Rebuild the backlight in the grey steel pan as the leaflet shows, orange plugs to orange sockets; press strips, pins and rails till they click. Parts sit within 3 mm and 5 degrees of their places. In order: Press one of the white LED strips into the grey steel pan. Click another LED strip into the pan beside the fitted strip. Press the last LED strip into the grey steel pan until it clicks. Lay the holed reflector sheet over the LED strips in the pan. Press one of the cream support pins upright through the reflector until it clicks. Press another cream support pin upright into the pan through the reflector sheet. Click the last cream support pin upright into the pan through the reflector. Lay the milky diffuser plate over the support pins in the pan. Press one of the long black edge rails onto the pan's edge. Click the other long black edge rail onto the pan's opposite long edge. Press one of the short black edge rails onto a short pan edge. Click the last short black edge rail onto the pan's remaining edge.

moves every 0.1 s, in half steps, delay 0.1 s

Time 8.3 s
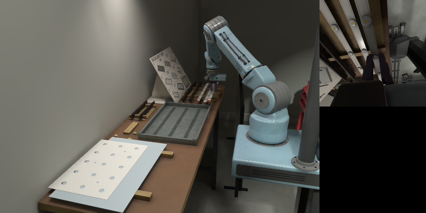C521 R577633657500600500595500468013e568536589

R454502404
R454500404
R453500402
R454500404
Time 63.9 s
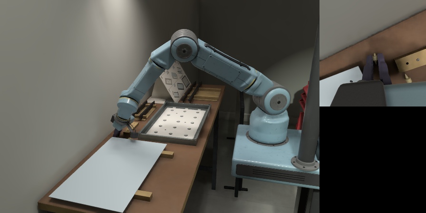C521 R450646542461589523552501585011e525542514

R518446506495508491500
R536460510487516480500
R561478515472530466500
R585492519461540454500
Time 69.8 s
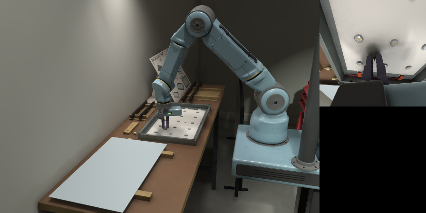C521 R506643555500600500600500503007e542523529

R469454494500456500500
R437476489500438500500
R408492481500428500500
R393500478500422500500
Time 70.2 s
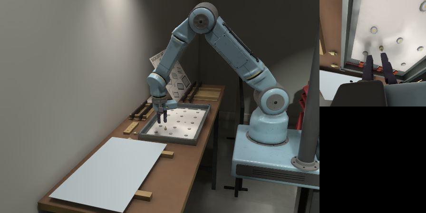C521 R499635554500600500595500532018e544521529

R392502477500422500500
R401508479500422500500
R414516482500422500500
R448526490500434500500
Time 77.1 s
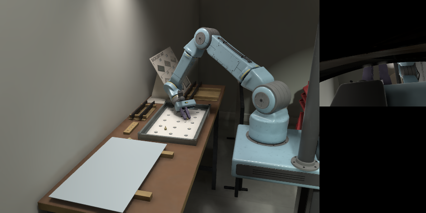C521 R533643580528557423594500534011e559548592

R498480501
R497464505504500502500
R494472515525500508500
R492492522547498516500
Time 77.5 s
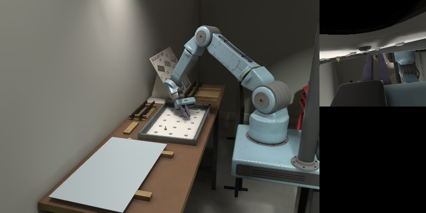C521 R533639581528559424594500534011e560544591

R486500527559498522500e494424425
R482502532563500524500e478430405
R482500535563500524500e482436407
R483498537563498524500
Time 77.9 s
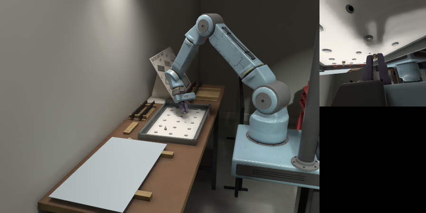C521 R530638587517587454594500535011e559530576

R483498537562498522500
R483498534560500521500
R483498534559500522500
R483496534559498522500
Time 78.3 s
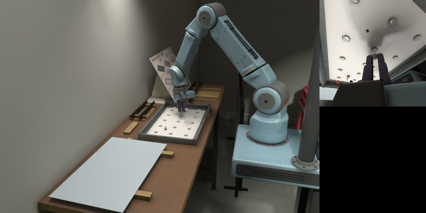C521 R527638595501600498594500535011e558520561

R484494531558498521500
R483496527556500522500
R484500525552500520500
R489512519536500512500
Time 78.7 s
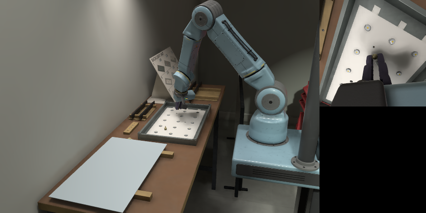C521 R523637601485591539593500536011e550519546

R495526509515500506500
R499522506
hold
hold
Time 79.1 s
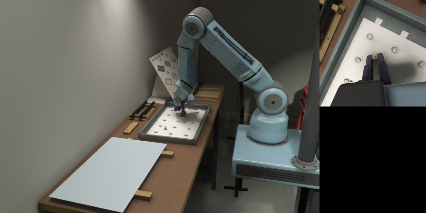C521 R522641604479582554593501536011e541525541

hold
R500510500488500494500
R500518503478500489500
R501514504484500493500
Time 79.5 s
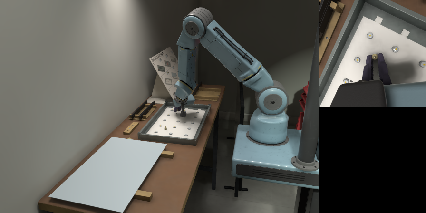C521 R522642604480584551593500536011e542525543

R500508500
R499506498500498500500
R500506500
hold
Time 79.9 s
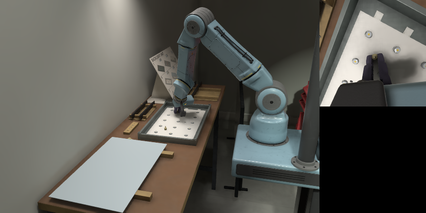C521 R522644604483588545593500536011e543526547

R500502500500500500505
R498502501
R497500500497500500500
R496498501485500494500
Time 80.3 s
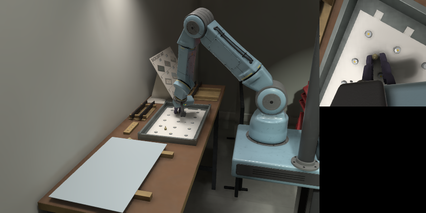C521 R522644604483588545593500536016e543526547

R497496503473500488500
R500492503462500484500
R501488504455502482500
R504490505456500484500
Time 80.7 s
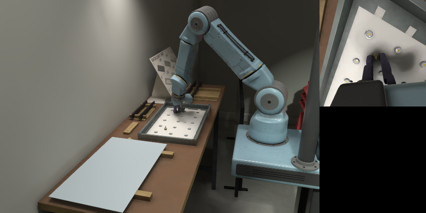C521 R521643604490596528593499536016e550524556

R506496501462500487500
R504498499475500492500
R503500500489500496500
hold
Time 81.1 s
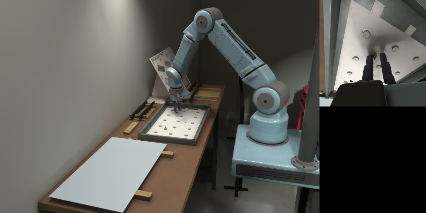C521 R522642605500600501593500536016e556525568

hold
hold
R500500497500500500493
hold
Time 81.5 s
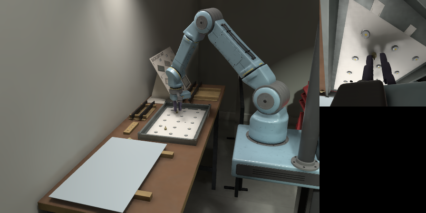C521 R522642605500600500593500536016e556526568

R499502498
R500506500
R500508500
R500508500
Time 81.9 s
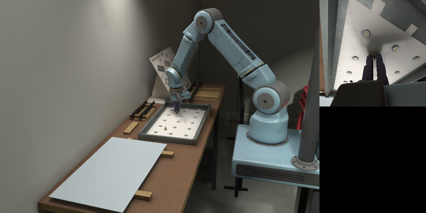C521 R522642605500600500593500536008e556526568

R500514500
R500520500
R500526500
hold
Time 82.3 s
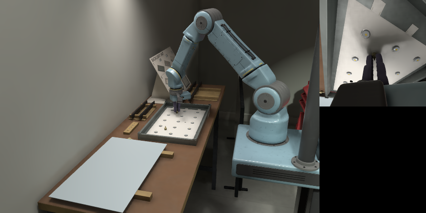C521 R522643605500600500593500536008e555526569

hold
R500502500
R497482497500498500510
R489462486500490500500
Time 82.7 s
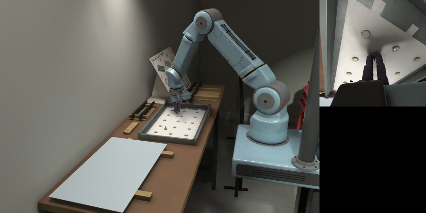C521 R522643605500600500593500536008e555526568

R477456468500482500500
R453474445500478500500
R438490426500474500500
R431498417500474500500
